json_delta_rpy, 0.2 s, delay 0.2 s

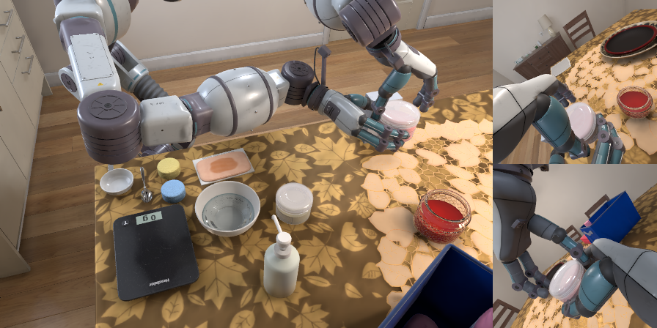R 953 -128 194, 85 46 -26, 49 -87 2, 77, tips 21 8 153, 30 105 155, 6 105 155. L 957 -123 236, 0 1 -100, -67 -74 -1, 96, tips 21 0 153, 30 -116 154, 6 -116 155. Camera 1009 -897 768, -36 61 -71, 87 49 -1

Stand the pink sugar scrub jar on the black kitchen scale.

{"right": {"position": {"x": 0.0, "y": -0.2, "z": 0.0}, "grip": 0.52}, "left": {"position": {"x": 0.3, "y": 0.3, "z": 1.7}, "rotation": {"roll": 0.0, "pitch": 0.0, "yaw": -4.9}, "grip": 0.82, "index": {"index_x": -0.9, "index_y": -0.4, "index_z": 0.0}}}
